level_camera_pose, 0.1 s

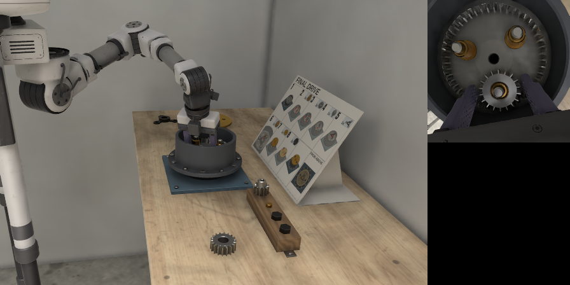R -18 471 1125, 9 96 28, 95 0 -31, 65. Base. Camera 574, 1 37 93, 100 -4 0
R495618531509596528595500469065 B500500500

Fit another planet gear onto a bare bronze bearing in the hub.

R495612531509596528595500469065
